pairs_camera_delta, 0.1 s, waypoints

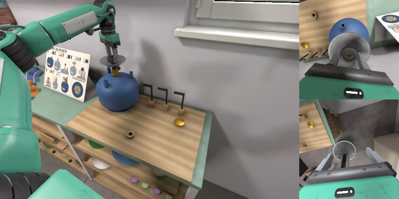R 391 -14 235, 0 79 62, 88 30 -38, 110. L -186 -208 704, 0 78 62, -66 -47 59, 54. Base. Head 29 38. Camera 569, 0 -79 -62

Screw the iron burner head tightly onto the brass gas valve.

R: position x=-1 y=+0 z=+0 rotation rx=+0.1 ry=+0.0 rz=+0.0 | L: position x=-1 y=+0 z=-1 rotation rx=-0.1 ry=+20.1 rz=+15.9 grip=-10 | base forward=+0 left=+0 turn_left=+0.0 | head pan=-0.3 tilt=+0.0
